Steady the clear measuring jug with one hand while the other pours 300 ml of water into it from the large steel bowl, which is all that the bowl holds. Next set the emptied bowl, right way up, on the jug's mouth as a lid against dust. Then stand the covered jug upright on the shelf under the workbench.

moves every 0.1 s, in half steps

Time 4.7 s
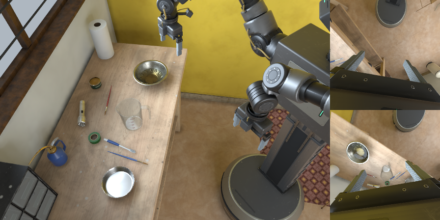C553 R497699483500600500556500417110e549619521 L563712377500600500556500417110e605622332

R502500501 L502500501
R504504502 L502504501
R504512502e497512497 L502514501e498514499
R504526502e497528497 L504528502e500530500
R502542501e498542495 L504540502e500544500
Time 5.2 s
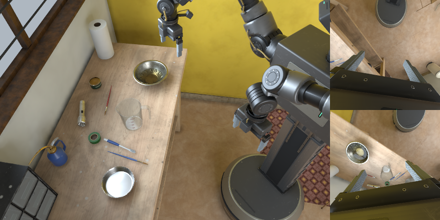C553 R497701483500600500556500417110e548621521 L563715377500600500556500417110e604625332

R502552501e495550498 L502550501e498552499
R502560501e492554499 L502558501e495556498
R502558501e492554499 L502560501e495556498
R502552501e495550498 L502552501e498552499
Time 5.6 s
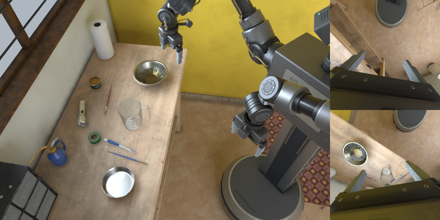C553 R497712483500600500556500417110e548631522 L563726377500600500556500417110e604635332

R502546501e497546497 L502548501e500548500
R504544502e497546497 L504546502e500548500
R504544502e497546497 L504546502e498548499
R504546502e497546497 L504544502e498548499
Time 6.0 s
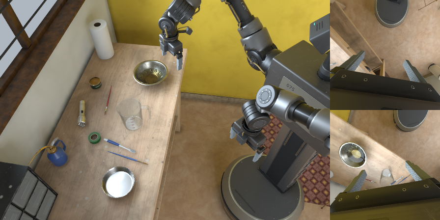C553 R497721483500600500556500417110e548641522 L563735377500600500556500417110e604644332

R502548501e497546497 L502546501e498548499
R502548501e497546497 L502546501e498548499
R502546501e497546497 L502546501e500548500
R502544501e497546497 L502546501e500548500
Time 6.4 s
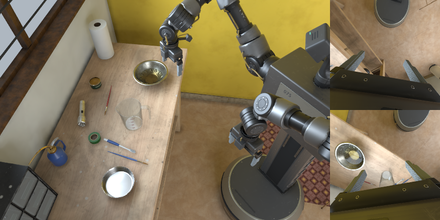C553 R497730483500600500556500417110e548650522 L563744377500600500556500417110e604653332

R502542501e498544495 L502544501e502546501
R504534502e503540493 L502536501e504542500
R502520501e503524493 L502520501e504526500
hold
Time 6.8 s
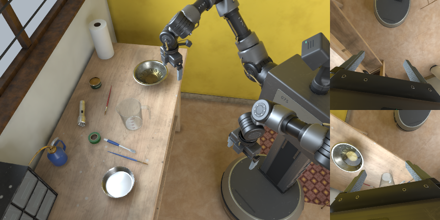C553 R497737483500600500556500417110e549657521 L563751377500600500556500417110e604660332

hold
hold
hold
hold
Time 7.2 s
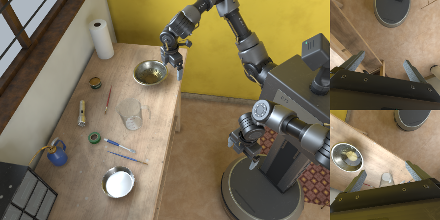C553 R497737483500600500556500417110e549657521 L563751377500600500556500417110e605660332

R492506499499500502460
R479510497497500501460 L504500502
R456520491497498503460
R435528489494498504460
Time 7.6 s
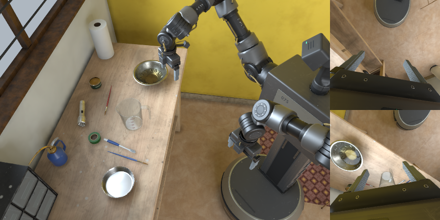C553 R493739482499600499556499417087e546658520 L563751377500600500556500417110e605660332

R415536484493498506460
R403540481492498508467
R397542481492498508500
R397542481490498509500
